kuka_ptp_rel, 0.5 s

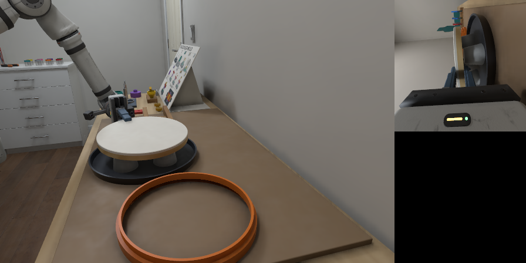R joints -47 56 100 104 -93 -113, 548 201 79, 54 -84 -6, -3 5 -100, 18. Torso joints 470. Camera 787 -482 316, -5 93 -36, 100 4 -3

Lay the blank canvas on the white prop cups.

PTP_REL {A1 0.08, A2 -0.01, A3 0.00, A4 0.24, A5 0.29, A6 -0.27}
GRIP(57.7)
